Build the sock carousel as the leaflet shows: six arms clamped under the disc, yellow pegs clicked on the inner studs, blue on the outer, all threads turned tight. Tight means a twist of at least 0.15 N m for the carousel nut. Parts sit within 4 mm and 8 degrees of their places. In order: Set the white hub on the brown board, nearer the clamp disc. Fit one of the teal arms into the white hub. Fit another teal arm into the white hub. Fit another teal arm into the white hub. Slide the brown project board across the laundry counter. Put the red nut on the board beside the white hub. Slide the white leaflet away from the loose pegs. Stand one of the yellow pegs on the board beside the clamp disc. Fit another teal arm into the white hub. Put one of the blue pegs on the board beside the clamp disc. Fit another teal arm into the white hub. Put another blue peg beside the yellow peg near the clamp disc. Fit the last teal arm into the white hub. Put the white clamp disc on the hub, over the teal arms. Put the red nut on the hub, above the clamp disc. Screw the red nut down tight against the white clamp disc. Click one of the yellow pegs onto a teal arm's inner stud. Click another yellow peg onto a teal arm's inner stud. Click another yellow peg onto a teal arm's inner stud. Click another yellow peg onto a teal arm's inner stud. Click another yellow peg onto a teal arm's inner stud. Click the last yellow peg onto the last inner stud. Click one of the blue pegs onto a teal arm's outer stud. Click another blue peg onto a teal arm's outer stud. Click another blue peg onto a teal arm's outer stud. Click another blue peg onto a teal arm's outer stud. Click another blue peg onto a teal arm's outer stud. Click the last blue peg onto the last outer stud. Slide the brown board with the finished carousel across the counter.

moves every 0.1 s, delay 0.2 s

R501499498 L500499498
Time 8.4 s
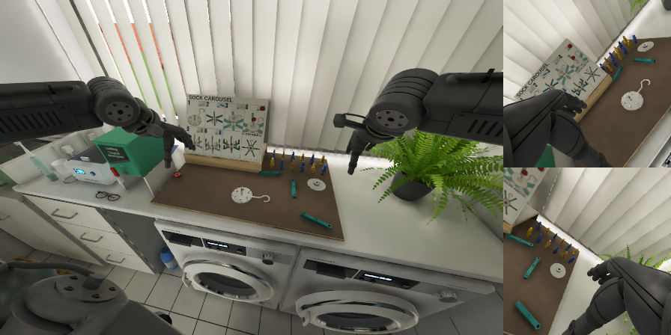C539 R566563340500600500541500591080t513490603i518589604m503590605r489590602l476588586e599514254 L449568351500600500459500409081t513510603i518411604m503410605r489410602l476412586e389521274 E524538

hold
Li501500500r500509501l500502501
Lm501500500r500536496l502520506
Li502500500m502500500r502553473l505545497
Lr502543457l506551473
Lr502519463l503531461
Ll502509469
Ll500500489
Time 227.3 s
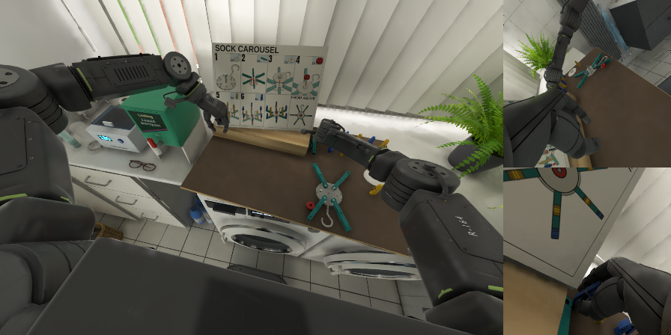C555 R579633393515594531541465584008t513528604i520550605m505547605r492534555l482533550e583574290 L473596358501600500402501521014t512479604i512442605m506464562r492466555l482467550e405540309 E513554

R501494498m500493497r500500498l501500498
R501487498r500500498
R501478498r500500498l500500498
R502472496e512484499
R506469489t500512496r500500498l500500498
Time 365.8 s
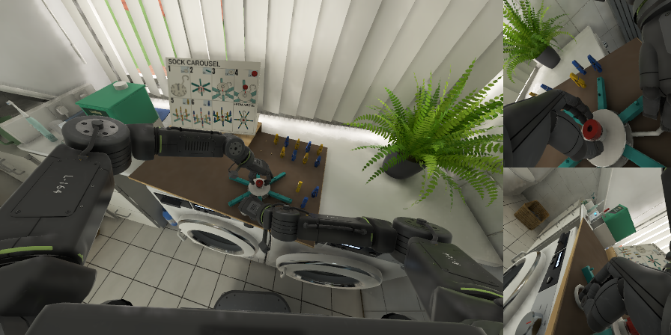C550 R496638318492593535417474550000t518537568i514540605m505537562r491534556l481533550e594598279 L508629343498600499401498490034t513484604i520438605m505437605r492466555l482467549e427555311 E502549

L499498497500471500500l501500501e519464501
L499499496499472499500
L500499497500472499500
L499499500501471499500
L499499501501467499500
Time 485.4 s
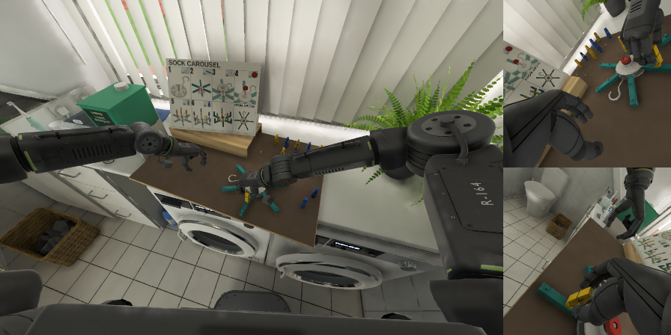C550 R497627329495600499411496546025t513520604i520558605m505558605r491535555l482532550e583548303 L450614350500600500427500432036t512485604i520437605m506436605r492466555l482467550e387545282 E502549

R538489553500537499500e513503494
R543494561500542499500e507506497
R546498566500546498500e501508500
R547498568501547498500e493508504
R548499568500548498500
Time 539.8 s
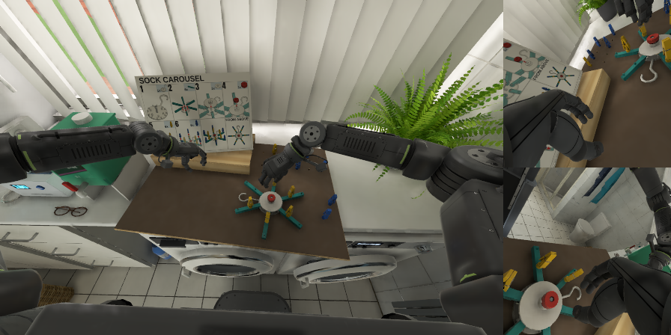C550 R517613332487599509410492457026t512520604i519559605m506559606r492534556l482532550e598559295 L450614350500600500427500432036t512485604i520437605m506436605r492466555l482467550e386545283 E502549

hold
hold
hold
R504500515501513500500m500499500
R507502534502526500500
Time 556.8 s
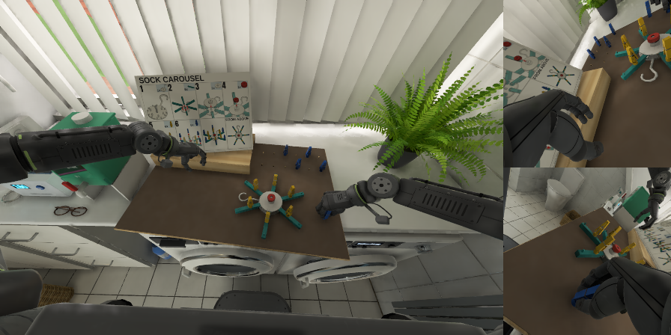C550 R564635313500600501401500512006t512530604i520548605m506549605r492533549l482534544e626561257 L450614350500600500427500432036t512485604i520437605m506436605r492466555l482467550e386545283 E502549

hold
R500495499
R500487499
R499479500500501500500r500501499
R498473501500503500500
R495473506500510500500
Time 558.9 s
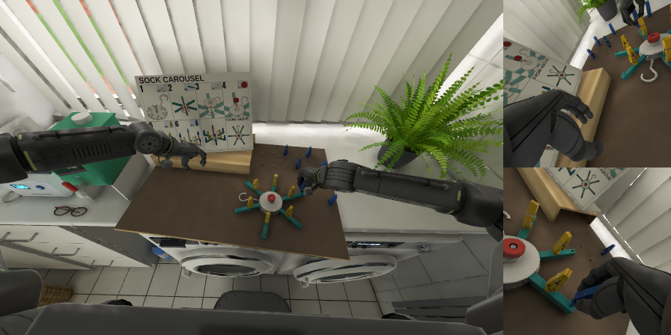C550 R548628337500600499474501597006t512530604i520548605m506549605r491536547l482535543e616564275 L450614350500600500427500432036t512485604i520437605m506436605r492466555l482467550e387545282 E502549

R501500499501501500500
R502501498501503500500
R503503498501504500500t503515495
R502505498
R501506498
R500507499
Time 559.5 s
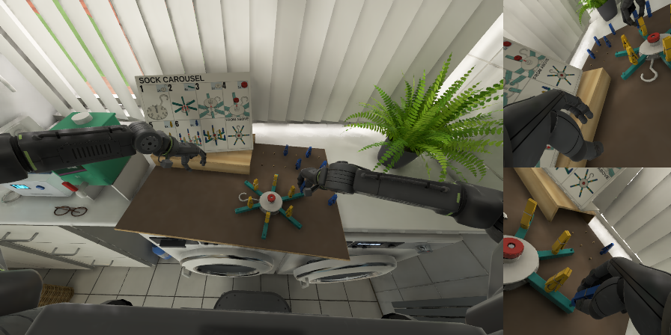C550 R548628336500600500476500597006t513530605i520548605m506549605r491536547l482535543e616565275 L450614350500600500427500432036t512485604i520437605m506436605r492466555l482467550e387545282 E502549

R500507499
R500506499
hold
hold
Ri498492497
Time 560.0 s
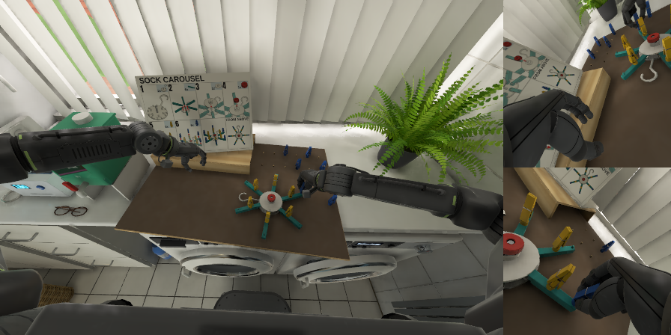C550 R548630337500600501478499597006t513530605i520548605m506548605r491536547l482535543e616566275 L450614351500600500427500432036t512485604i520437605m506436605r492466555l482467550e387545283 E502549

R501504499t503522491i497489496m499490496
R502505499499501500500t503523490m499489495
R502506499i498488495
R502508499
R501510499
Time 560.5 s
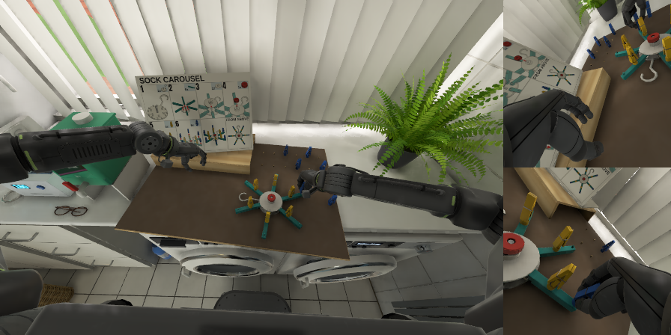C550 R548631337500600501478499598005t513530604i519548605m506548605r491536547l482535543e616566275 L450614351500600500427500432036t512485604i520437605m506436605r492466555l482467550e387545283 E502549

R501512499
R501512499
R501509499
hold
hold
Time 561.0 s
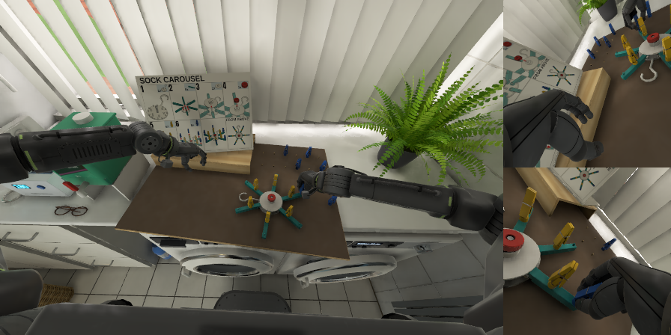C550 R549633337500600500479500598005t513529604i521547605m506548605r491536547l482535543e616567276 L450614351500600500427500432036t512485604i520437605m506436605r492466555l482467550e387545283 E502549

hold
hold
R501500500500500500500i497490496m499491496
hold
hold
hold
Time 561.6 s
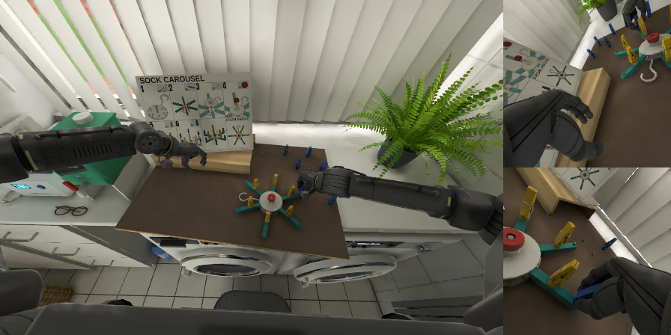C550 R549633337500600500478500598005t513529604i520547605m506547605r491536547l482535543e616567276 L450614351500600500427500432036t512485604i520437605m506436605r492466555l482467550e387545283 E502549

R500500499
hold
hold
hold
R500499499
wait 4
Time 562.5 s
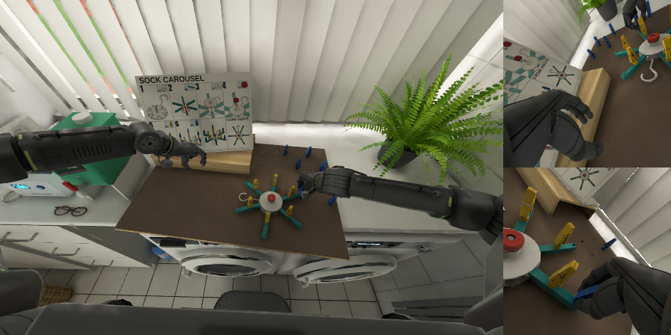C550 R548632337500600500478500598005t513529604i519547605m506548605r491536547l482535543e616567275 L450614350500600500427500432036t512485604i520437605m506436605r492466555l482467550e387545283 E502549

Rt501512496i499494498m499495498
Rt500499500i500499500m500499500
Ri500501500m500501500
Rt500499500i500502500m500502500
Rt500499500i500502500m500503500
Rt500498500i500503500m500503500
Rt500493500i500508500m500508500r500500501l500499503
R500500499r500498505
Rt500496500r500499504l500499505
hold
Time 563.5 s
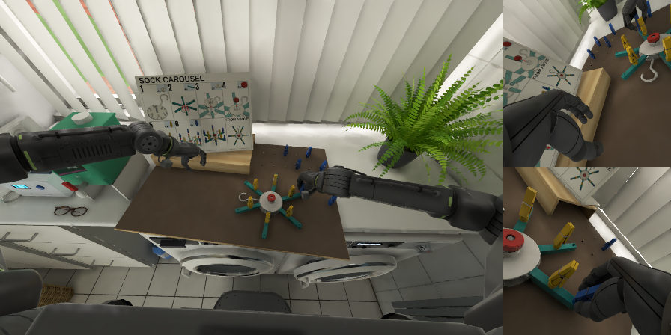C550 R548632337500600500479500598016t513524605i519553605m505553605r491536548l482535543e616567275 L450614350500600500427500432036t512485604i520437605m506436605r492466555l482467550e387545283 E502549

Rr500500502
Rl500500501
R501496499r500500502l501500501
R501490499
R501479499r500500502
R501468499l500500501
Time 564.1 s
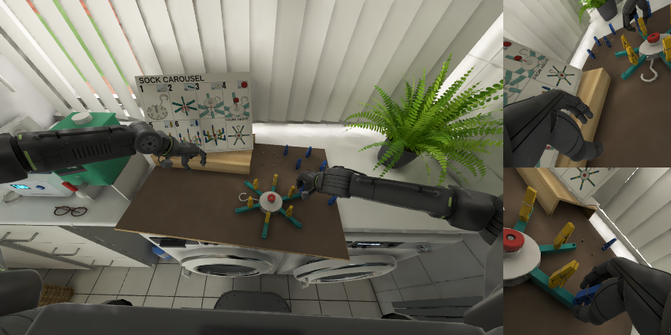C550 R548632336500600500478500598025t513520605i519558605m505558605r491534553l481534549e616567275 L450614350500600500427500432036t512485604i520437605m506436605r492466555l482467550e387545282 E502549

R505461503
R511460511500502500500r500499501l500499501
R522467522500504499500
R533477535501506499500
R543487546501508499500e499489504
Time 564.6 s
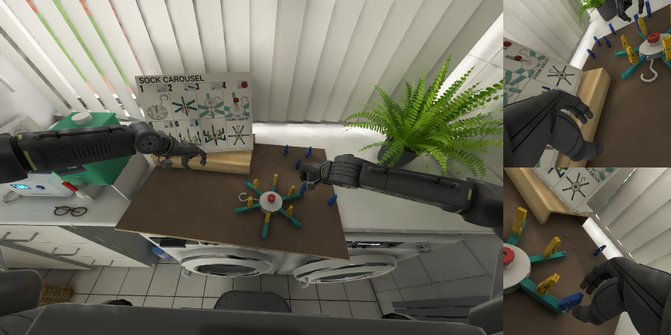C550 R550621338500600500479500598025t513520605i519558605m505558605r491534555l482533550e618562274 L450614350500600500427500432036t512485604i520437605m506436605r492466555l482467550e387545283 E502549

R549494553501509499500
R549500553502509499500
R546507549502509499500
R537514539502507499500
R527522527502505499500
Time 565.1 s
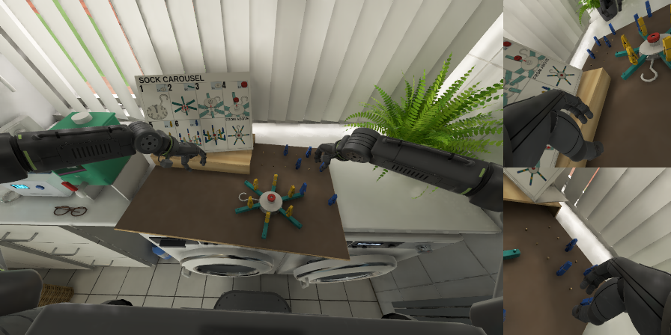C550 R566615356501600501489500599025t513520605i519558605m505558605r491533556l482533550e617558275 L450614350500600500427500432036t512485604i520437605m506436605r492466555l482467550e386545282 E502549

R516522516
R508515507501502499500
hold
hold
hold
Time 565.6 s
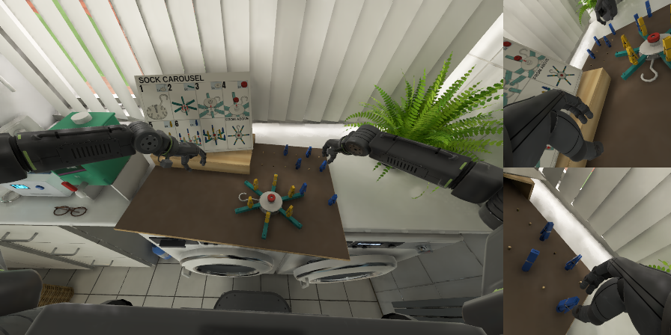C550 R577622367502600502496498600025t513520605i519558605m505558605r491533556l482533550e614561279 L450614350500600500427500432036t512485604i520437605m506436605r492466555l482467550e386545282 E502549

hold
R499509498500503500500
R499518498500505501500
R499523499
R499523499500503501500
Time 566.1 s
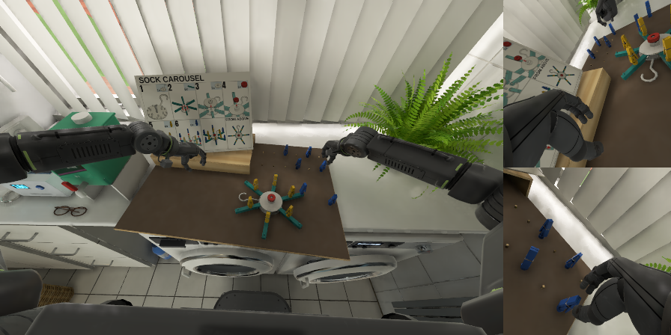C550 R577624368502600502498498600025t513520605i519558605m505558605r491533556l482533550e614562279 L450614350500600500427500432036t512485604i520437605m506436605r492466555l482467550e386545282 E502549

R499522499
R500521498t500504500i500497500m500497500
R500516498500500500500t500506500i500495500m500495500
R500511498t500506500i500495500m500495500
R500506499t500506500i500495500m500495500
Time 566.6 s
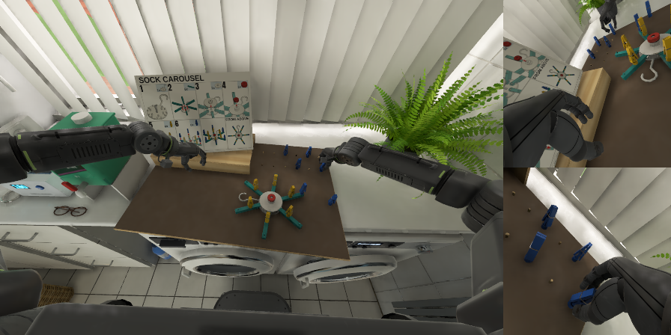C550 R577633368501600502502498600021t513522605i519556605m505556605r491533556l482533550e612566280 L450614350500600500427500432036t512485604i520437605m506436605r492466555l482467550e386545282 E502549

Rt500506500i500495500m500495500
Rt500506500i500495500m500495500
Rt500503500i500494500m500495500
Rt500506498i500498499m500499499
Rt501511496i499496498m500497498r500500498l501501498
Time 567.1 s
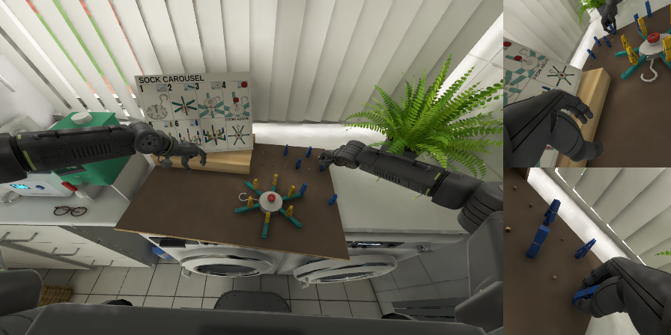C550 R577635368501600502502498600008t513529606i520549606m505550606r491533556l482533550e611568281 L450614350500600500427500432036t512485604i520437605m506436605r492466555l482467550e386545282 E502549

Rt502516494i499495497m499495497
Ri499494498m499494497r500500497l501500498
Ri499492497m499492497l500500498
Rt501514495r500500498
R500495499r500500498l500500498e499494503
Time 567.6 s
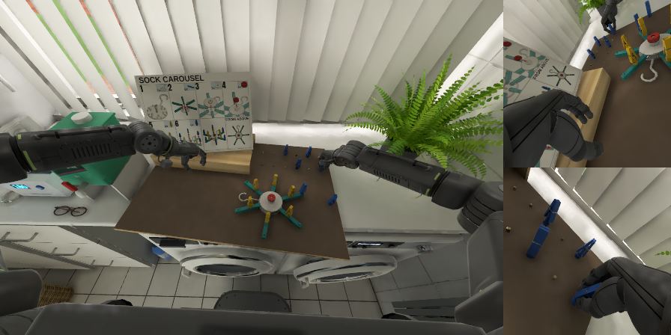C550 R577635368501600502501498600006t513531605i520550606m505550605r491533553l482533548e611568281 L450614350500600500427500432036t512485604i520437605m506436605r492466555l482467550e386545282 E502549

R500487499e501492501
R499479499r500500498l501501498e502488501
R497473498500498500500e503488500
R491469497500493500500r500501498l500501498
R480468495500485500500
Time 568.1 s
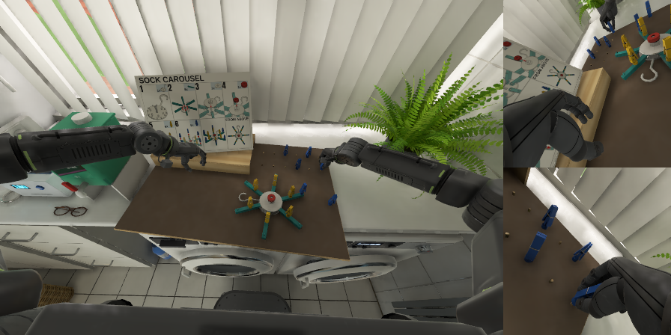C550 R576632368501600502501498600006t513530605i520549605m505549606r492533550l482534545e612565281 L450614350500600500427500432036t512485604i520437605m506436605r492466555l482467550e386545282 E502549

R465470492499474500500
R450474489499463500500r500501499l500501499
R438480487499454500500
R431487486499448501500
R428495485499446501500
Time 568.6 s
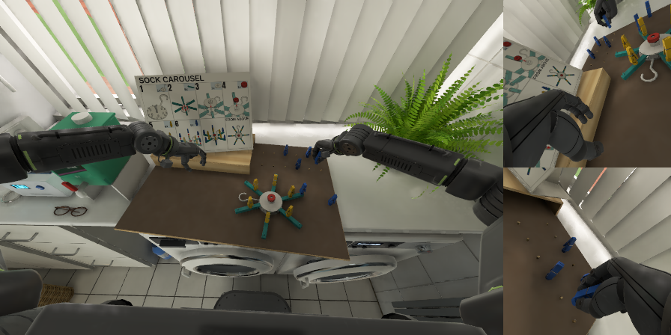C550 R564620365501600501470499596006t513530605i520549605m505549606r492535548l482535543e613560281 L450614350500600500427500432036t512485604i520437605m506436605r492466555l482467550e386545282 E502549

R427502485500445501500m500493496r500501499
R432510486500449501500
R440517487500455502500e461519528
R454521490499466502500
R470522493500478501500
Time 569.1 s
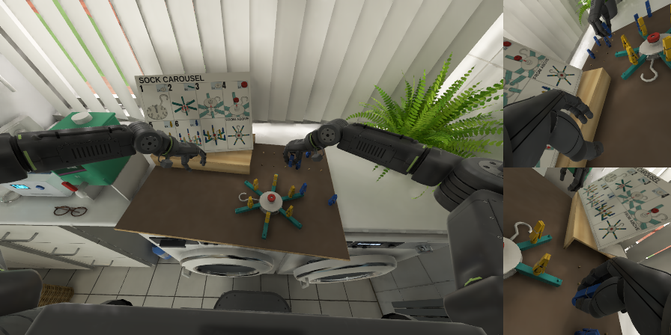C550 R536620360501600500414501551006t513530605i520549605m505549605r492536547l482535543e603563290 L450614350500600500427500432036t512485604i520437605m506436605r492466555l482467550e387545282 E502549

R484519495500488501500
R493512497
R498505497500498500500
hold
hold
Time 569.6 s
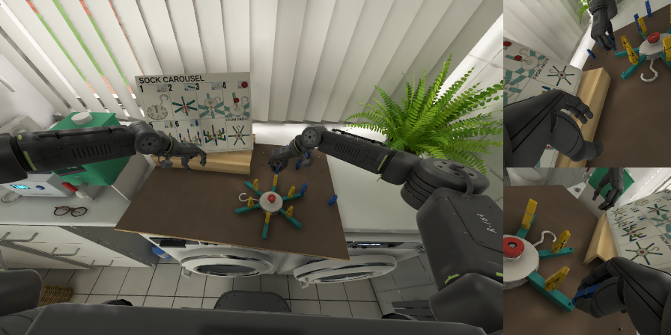C550 R526628358500600500404500527006t513530605i520549605m505549605r492536547l482535543e594569296 L450614350500600500427500432036t512485604i520437605m506436605r492466555l482467550e387545282 E502549

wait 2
R502500500501501502500
R503501500502502503500
R503504500
R502506499
R501507499
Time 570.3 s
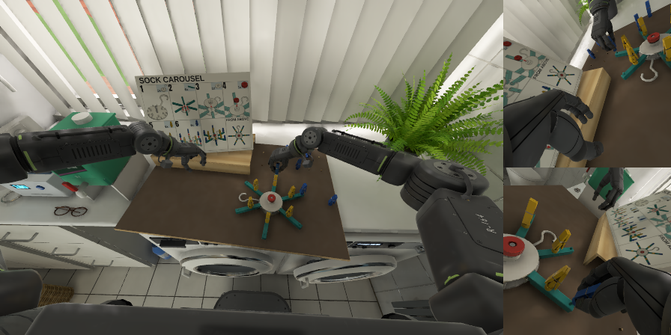C550 R526628358499600501404498527006t513530605i520549605m505549605r492536547l482535543e594569295 L450614350500600500427500432036t512485604i520437605m506436605r492466555l482467550e387545282 E502549

R501507499501500500500
R500506499
R501505499
R501504499
hold
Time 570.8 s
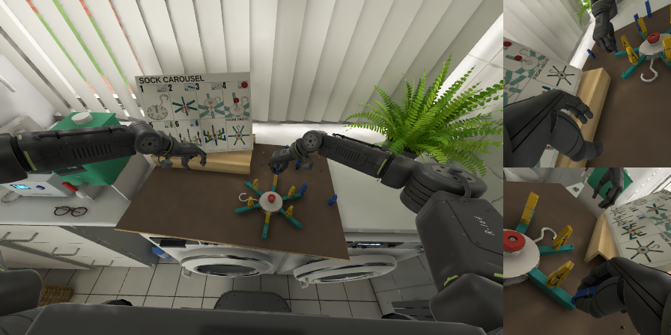C550 R527631358497600502404497528006t513530605i520549605m505549605r492536547l482535543e594571295 L450614350500600500427500432036t512485604i520437605m506436605r492466555l482467550e387545282 E502549

hold
Rt503519493i498490496m500491496
R501505498t503522490i497488495m500489495
R501506498499500500500t503523490m499489495
R501508498
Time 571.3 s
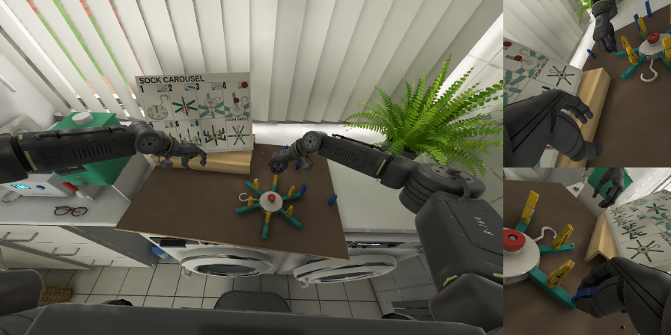C550 R527631358497600502404497528006t513530605i520549605m505549605r492536547l482535543e594571295 L450614350500600500427500432036t512485604i520437605m506436605r492466555l482467550e387545283 E502549

R501510498
R501511498
R501513498
hold
R501508498
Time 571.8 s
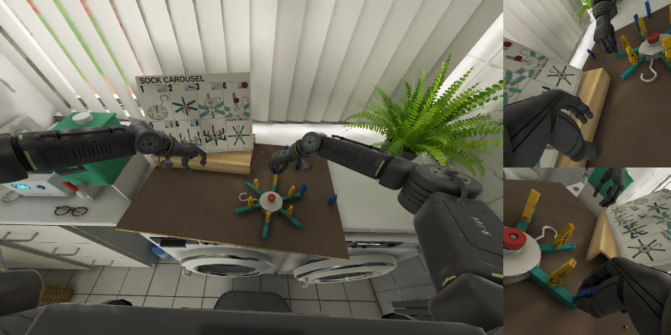C550 R527632359497600502404497528005t513531604i519548605m505549605r492536547l482535543e594572295 L450614351500600500427500432036t512485604i520437605m506436605r492466555l482467550e387545283 E502549

hold
hold
hold
R501500500500500500500
hold
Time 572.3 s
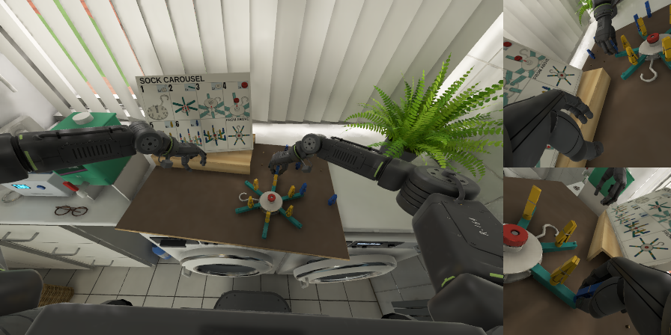C550 R527634359497600502404497528005t513531604i519548605m505549605r492536547l482535543e593573296 L450614351500600500427500432036t512485604i520437605m506436605r492466555l482467550e387545283 E502549

hold
hold
hold
R500499499
Rt501522490i499489496
hold
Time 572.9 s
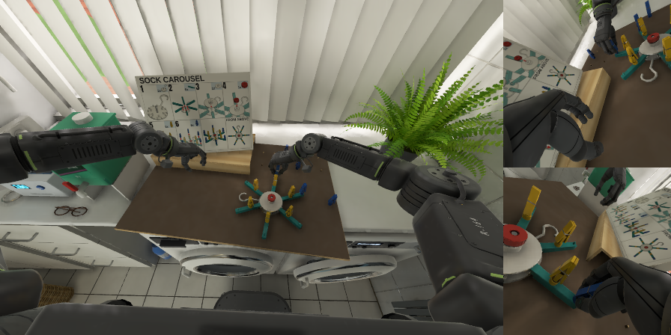C550 R527633358497600502404497528005t514531604i519548605m505549605r492536547l482535543e593573295 L450614350500600500427500432036t512485604i520437605m506436605r492466555l482467550e387545283 E502549

R501500499
R500499499
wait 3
Rt500517493i499492497m500492496
Rt500506498i500497499m500497499
Rt500499500i500501500m500501500
Rt500499500
Rt500499500i500502500m500502500
Rt500498500i500503500m500502500
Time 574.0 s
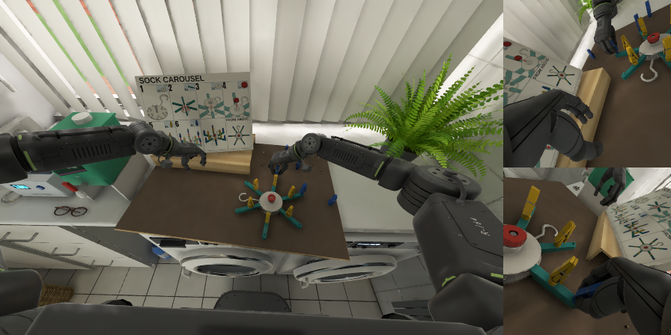C550 R527633358497600502404497528008t514529605i519549605m505550605r492536547l482535543e593573295 L450614350500600500427500432036t512485604i520437605m506436605r492466555l482467550e387545282 E502549

Rt500494500i500506500m500506500r500499501l500499501
Rt499492500i500507500m500507500r500499504l500500502
Rt499494500m500505500r500499503l500499503
Rr500499506l501497503
Rl501498504
hold
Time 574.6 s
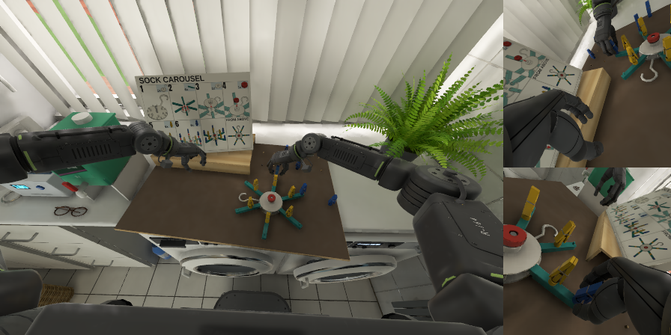C550 R527633358497600502404497528023t513521605i519557605m505558605r492535550l482535545e593573295 L450614350500600500427500432036t512485604i520437605m506436605r492466555l482467550e387545282 E502549

R501499498r500500502l500500502
R501493498
R501485498l500500501
R501473498
R503463500500501500500
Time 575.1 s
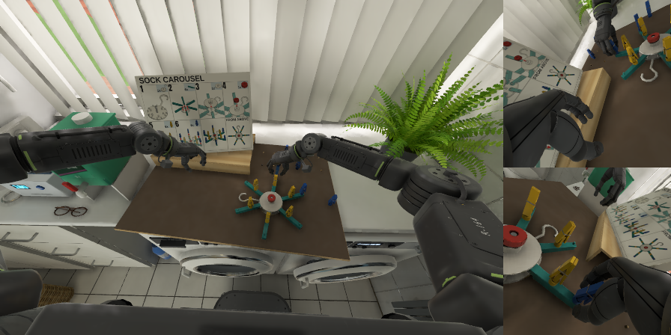C550 R527633358497600502404497528025t513520605i519558605m505558605r492534555l482533549e594573295 L450614350500600500427500432036t512485604i520437605m506436605r492466555l482467550e387545282 E502549

R508460504501507499500
R516461511502515498500
R529471520504528497500e515474495
R540481529506539496500e515477493
R548490536507547494500e510479496
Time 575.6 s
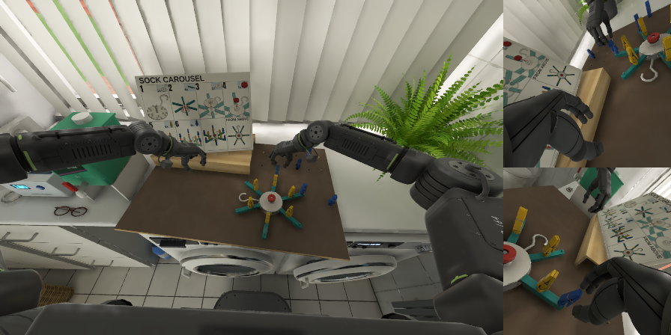C550 R529620360498600503406497535025t513520605i519558605m505558605r492534556l482533550e597566294 L450614350500600500427500432036t512485604i520437605m506436605r492466555l482467550e387545282 E502549

R552495541508552493500
R554498544507554491500
R555499545507555490500
R551504542505551490500
R545510536504545490500
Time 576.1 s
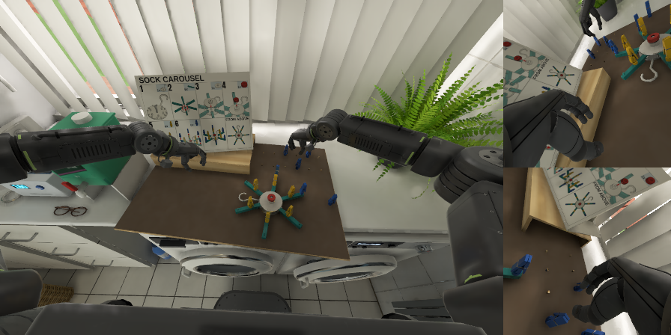C550 R548615374511599508445500584025t513520605i519558605m505558605r492534556l482533550e601558293 L450614350500600500427500432036t512485604i520437605m506436605r492466555l482467550e386545282 E502549

R534518526502534492500
R522523516502523494500
R512519508
hold
R503505500500502499500
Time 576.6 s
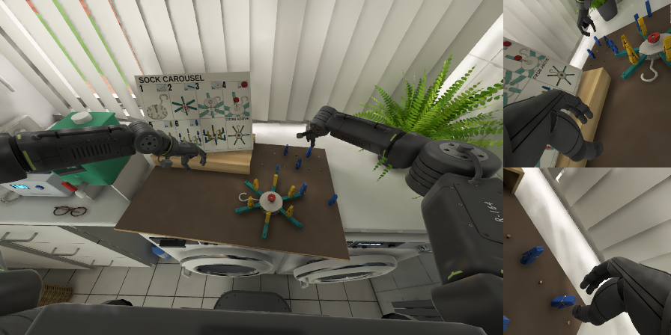C550 R565619388525597501500499600025t513520605i519558605m505558605r492534556l482533550e591560299 L450614350500600500427500432036t512485604i520437605m506436605r492466555l482467550e387545282 E502549

hold
hold
hold
R499508498
R499516497
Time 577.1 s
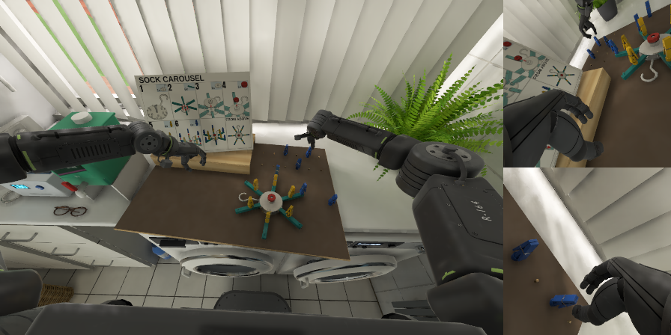C550 R567622389526596500505499600025t513520605i519558605m505558605r492534556l482533550e588562300 L450614350500600500427500432036t512485604i520437605m506436605r492466555l482467550e387545282 E502549

R499522497e492509502
R500523498
R500522498
R500521499t500504500i500498500m500498500
R500516498t500506500i500495500m500495500
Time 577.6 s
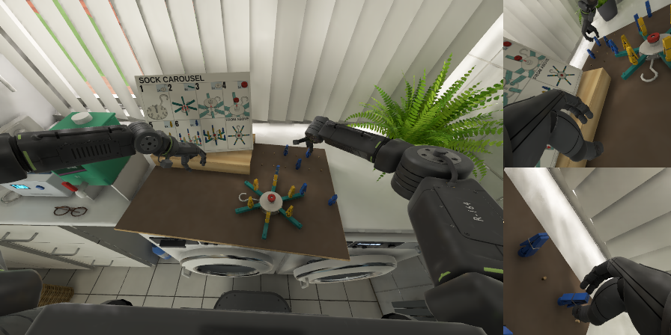C550 R566629389526596500505499600025t513520605i519558605m505558605r492534556l482533550e587565300 L450614350500600500427500432036t512485604i520437605m506436605r492466555l482467550e387545282 E502549

R500510499
R500505498t500505500i500495500m500495500
Rt500505500i500495500m500495500
Rt500505500i500495500m500495500
Rt500505500i500495500m500495500
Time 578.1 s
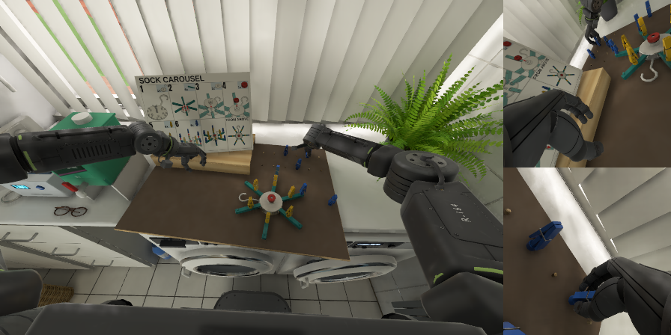C550 R566635389526596500505499600014t513526605i519553605m505553605r492534556l482533550e585568301 L450614350500600500427500432036t512485604i520437605m506436605r492466555l482467550e387545282 E502549

Rt500503499i500499500m500499500
Rt500509497i500497498m500498498r500500499l500500499
Rt501514495i499495498m499495497r500500497l500500498
Rt501514495i499493498m499494497l501500498
Rt502514495i499493498m500493497r500500497l501501498
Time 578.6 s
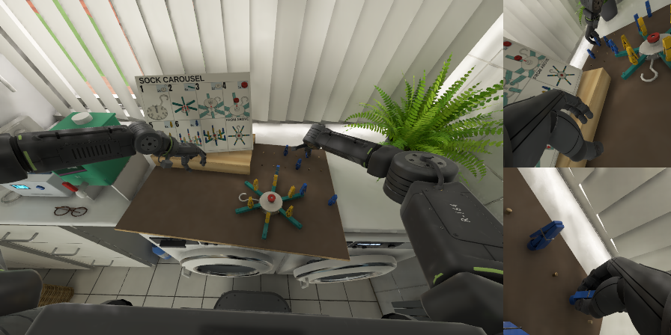C550 R566635389526596500505499600008t513529605i520549606m505550606r492534555l482533550e585568301 L450614350500600500427500432036t512485604i520437605m506436605r492466555l482467550e387545282 E502549

Ri499492497l501501498
Rr500500498l500500498
Rm499493497r500500498l500500498
R502499499
Rr500500498l500500498
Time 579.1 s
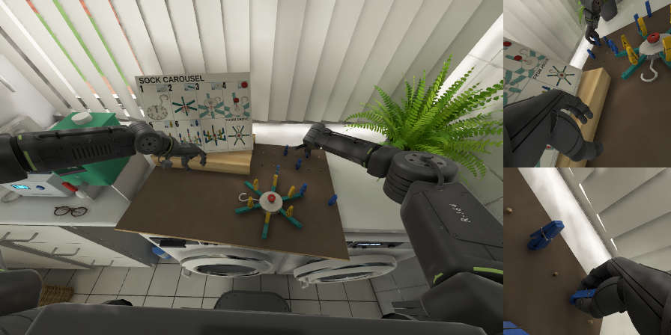C550 R566635389526596500505499600006t513530605i520549605m506550605r492534551l483533546e585568301 L450614350500600500427500432036t512485604i520437605m506436605r492466555l482467550e387545282 E502549

hold
R501499498
Rr499501499l500501499
hold
hold
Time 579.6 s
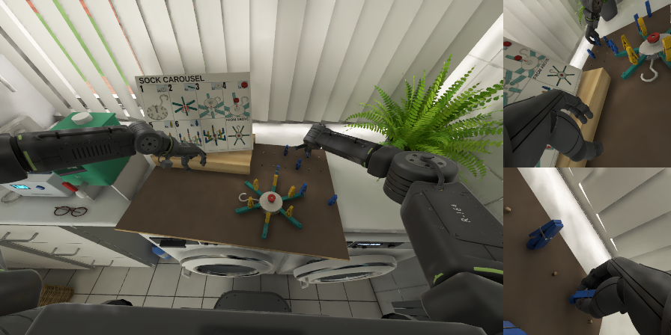C550 R566635389526596500505499600006t513530605i521549605m505549605r492534549l482533544e585568301 L450614350500600500427500432036t512485604i520437605m506436605r492466555l482467550e387545282 E502549

R500491498r500501499l500501499
R500483498
R500474497500499499500
R499470493500495500500
R495467483500487500500
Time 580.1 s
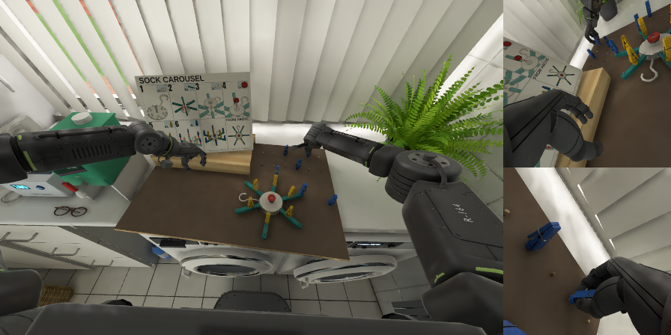C550 R566633389526596500505499600006t513530605i521549605m505549605r491535547l482535543e586567300 L450614350500600500427500432036t512485604i520437605m506436605r492466555l482467550e387545282 E502549

R492467469500476500500e539479480
R488467453500464500500e550477469
R484469439499454500500e554478460
R482473431499447501500e551480456
R480478428499444501500
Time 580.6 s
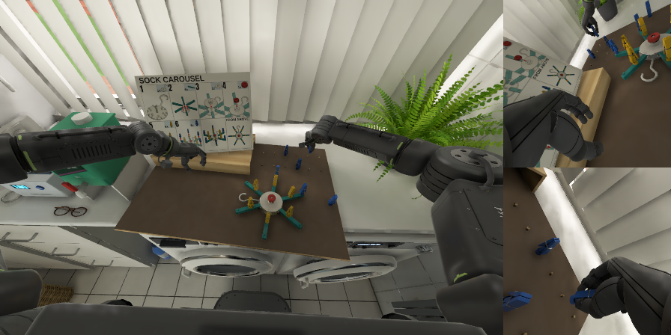C550 R564621381527596507482498598006t513530605i521549605m505549605r492535547l482535542e598560294 L450614350500600500427500432036t512485604i520437605m506436605r492466555l482467550e387545282 E502549

R480485428499443501500
R480492428499442501500
R480497428499442501500
R480499429499442501500
R480503430499442501500
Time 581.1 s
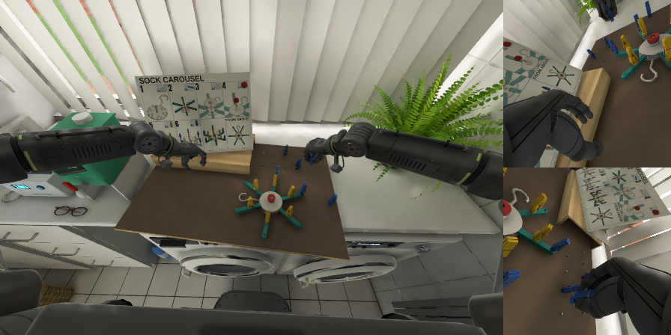C550 R556613354516596523419500558006t513530605i521549605m505549605r492535547l482535542e616554277 L450614350500600500427500432036t512485604i520437605m506436605r492466555l482467550e386545283 E502549

R480508430498442501500
R479515430498442501500e502509496
R479520431498443502500
R482524438498448502500
R485527447498456501500
